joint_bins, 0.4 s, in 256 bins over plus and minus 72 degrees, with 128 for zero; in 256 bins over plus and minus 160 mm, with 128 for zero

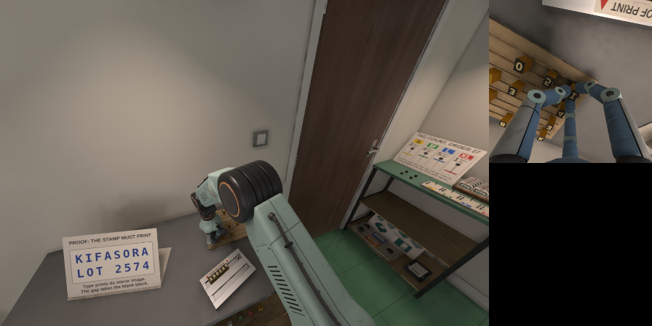R joints -16 44 86 -8 46 -69, 539 141 37, -1 -7 -100, 0 100 -7, 14, tips 0 -8 146, 15 8 146, -17 9 146. Torso joints 301. Base. Camera 54 178 726, 80 -31 -52, -36 -93 0

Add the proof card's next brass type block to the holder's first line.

128 127 128 128 129 128 1 128 131 127 124 126 126 132 126 126 128 128 128 128
